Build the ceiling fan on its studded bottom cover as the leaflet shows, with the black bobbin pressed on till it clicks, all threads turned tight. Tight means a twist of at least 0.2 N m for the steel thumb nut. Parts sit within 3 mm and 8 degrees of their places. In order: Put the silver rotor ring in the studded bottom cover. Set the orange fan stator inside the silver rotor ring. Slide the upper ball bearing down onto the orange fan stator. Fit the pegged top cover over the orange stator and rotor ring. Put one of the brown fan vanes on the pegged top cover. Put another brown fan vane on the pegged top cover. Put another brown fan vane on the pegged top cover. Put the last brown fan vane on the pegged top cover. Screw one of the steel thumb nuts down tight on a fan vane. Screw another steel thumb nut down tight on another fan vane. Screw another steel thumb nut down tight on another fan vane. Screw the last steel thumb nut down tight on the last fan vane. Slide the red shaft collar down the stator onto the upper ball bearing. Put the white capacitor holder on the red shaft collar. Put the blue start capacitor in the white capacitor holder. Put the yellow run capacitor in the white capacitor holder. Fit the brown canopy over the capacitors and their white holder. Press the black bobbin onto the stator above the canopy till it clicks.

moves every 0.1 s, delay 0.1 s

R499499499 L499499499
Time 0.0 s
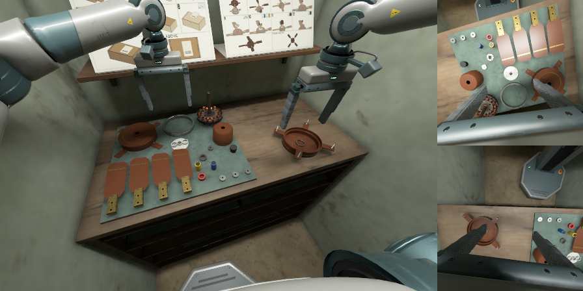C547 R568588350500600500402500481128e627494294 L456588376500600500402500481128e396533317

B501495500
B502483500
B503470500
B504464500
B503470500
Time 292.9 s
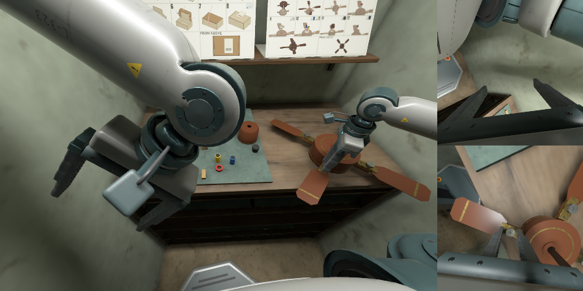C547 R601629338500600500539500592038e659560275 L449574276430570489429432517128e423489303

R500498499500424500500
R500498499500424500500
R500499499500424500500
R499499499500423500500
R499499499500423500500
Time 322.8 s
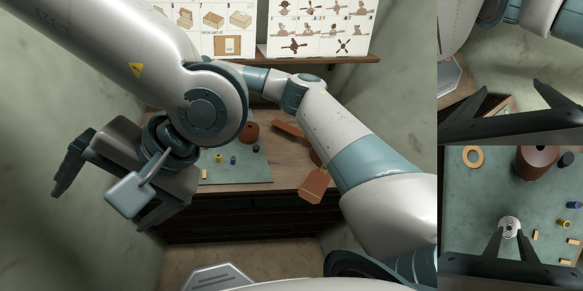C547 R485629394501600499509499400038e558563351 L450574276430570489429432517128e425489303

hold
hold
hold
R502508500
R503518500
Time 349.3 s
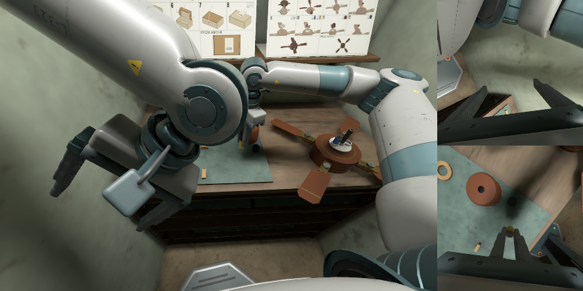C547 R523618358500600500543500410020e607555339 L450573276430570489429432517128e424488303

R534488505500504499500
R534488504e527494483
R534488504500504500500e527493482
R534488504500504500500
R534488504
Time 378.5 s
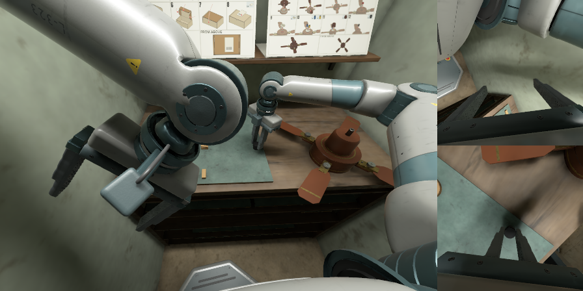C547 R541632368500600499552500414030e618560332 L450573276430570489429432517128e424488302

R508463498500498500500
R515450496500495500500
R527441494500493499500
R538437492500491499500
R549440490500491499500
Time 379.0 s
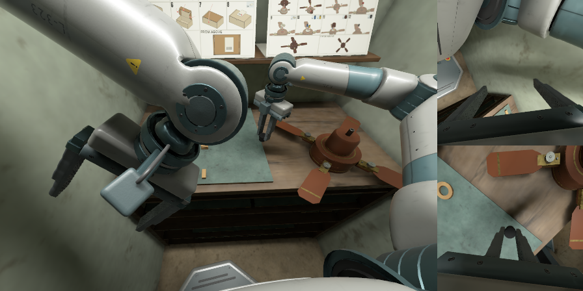C547 R547616367500600500556500417030e621554329 L450573276430570489429432517128e424488302

R556444490500491500500
R563451489500491500500e538484462
R567456488500491500500e537488460
R570462487500491499500e537491457
R572467486500491499500
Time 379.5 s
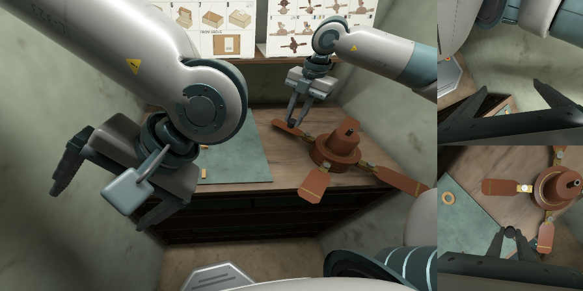C547 R570596364500600500566500425030e635547316 L450573276430570489429432517128e423488303

R574472487500491499500
R576477486500491499500
R577484486500491499500
R577491486500491499500
R570503487500491499500
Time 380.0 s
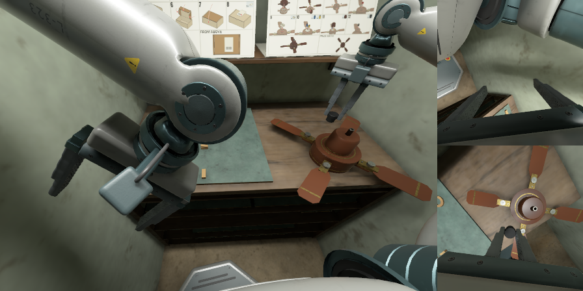C547 R600586359500600500575500433030e648547298 L450573276430570489429432517128e423488303

R559514489500492499500
R540522492
R523522495
R509516497
hold
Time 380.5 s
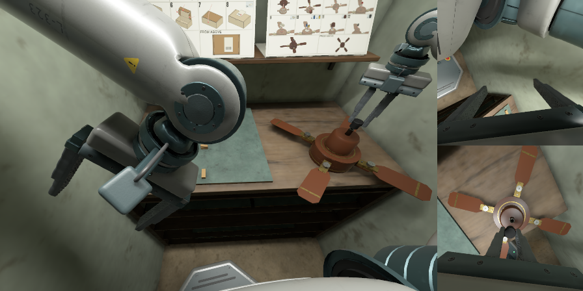C547 R619592356500600500580500440030e655552284 L449573276430570489429432517128e423488303

hold
hold
hold
R503501503
R507503508
R509504511
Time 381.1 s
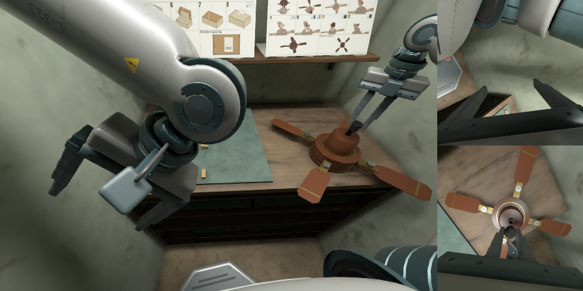C547 R619594356501600500580500440030e656552283 L449573276430570489429432517128e423488303

R509504511
R506504507
R503504503
R501506500
R500508499
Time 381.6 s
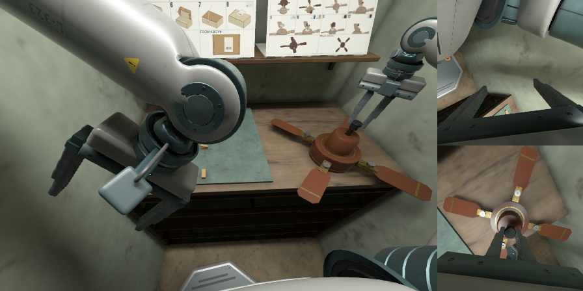C547 R623596359501600500580500440030e655553285 L449573276430570489429432517128e423488303

R499510499
R499510499
R499508499
hold
R499500498
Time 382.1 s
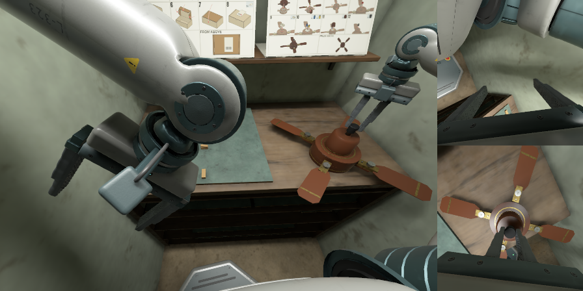C547 R623600360501600500580500440030e656553284 L449573276430570489429432517128e423488303

hold
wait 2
R499501499
R499503499
R499505499
R499506499
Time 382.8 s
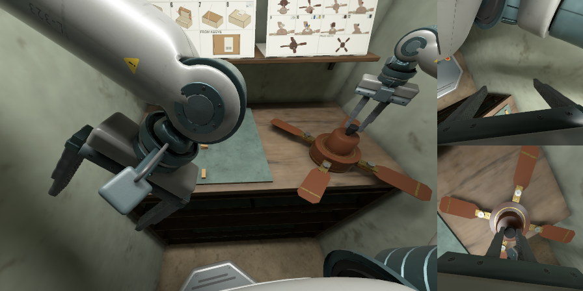C547 R623601360501600500580500440030e656554284 L449573276430570489429432517128e423488303

R499507499
R500509499
hold
hold
hold
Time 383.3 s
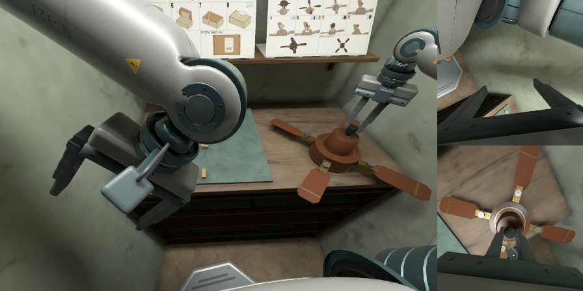C547 R623601360501600501580500440030e656554284 L450573277430570489429432517128e423489303

R500506498
R500503498
R499501498
R499499499
R499498498
R499496498
hold
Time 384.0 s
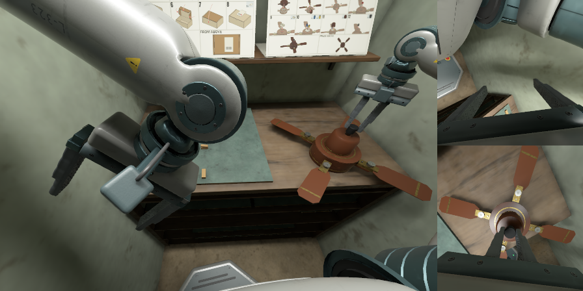C547 R623601360501600500580500440030e656554284 L450573277430570489429432517128e423488303

hold
hold
R499497498
R499499498500500500520
hold
hold
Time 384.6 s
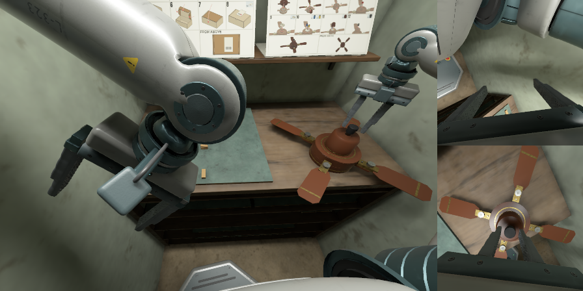C547 R623601359501600501580500440050e656554284 L449573276430570489429432517128e423488302

hold
R499498500
R499489499
R498478497
R491465488
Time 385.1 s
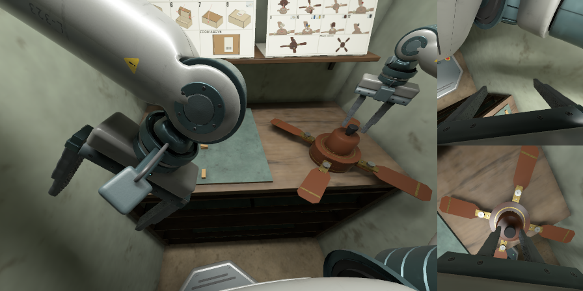C547 R623600360500600500580500440050e656554284 L449573276430570489429432517128e423488303

R481459477e499490500
R467466461
R456478448
R452495442
R455506444
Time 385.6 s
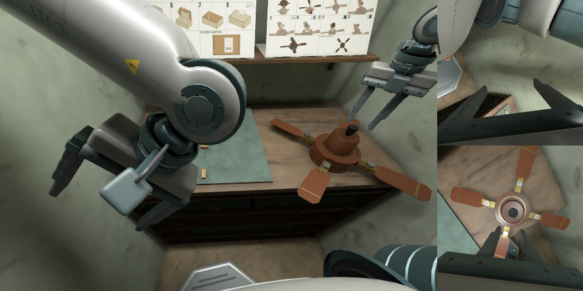C547 R613588348501600501580500440050e656551282 L449573276430570489429432517128e423489303

R466514458
R478518472
R488515485
hold
hold
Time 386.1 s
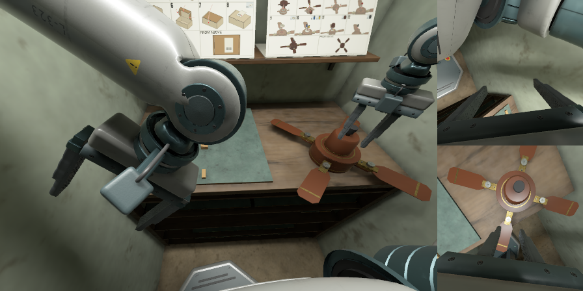C547 R602593335501600501580500440050e658553278 L450573277430570489429432517128e423489303

hold
hold
hold
hold
hold
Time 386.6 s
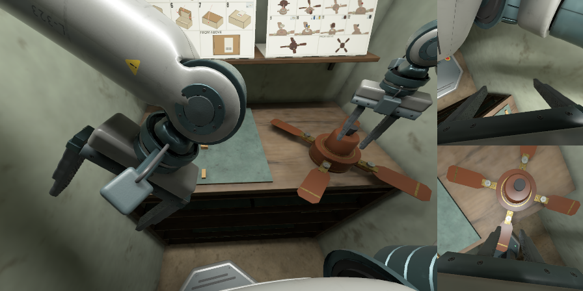C547 R602594335501600500580500440050e658553278 L449573276430570489429432517128e423489303

hold
hold
hold
hold
hold
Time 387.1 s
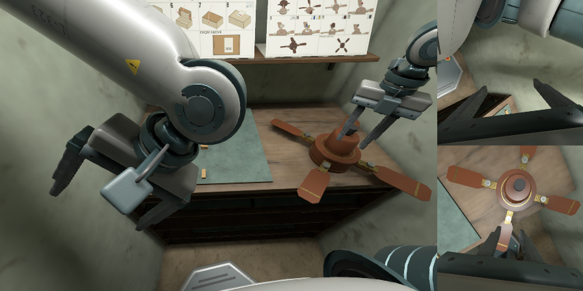C547 R602594335500600500580500440050e658553278 L449573276430570489429432517128e423489303

done
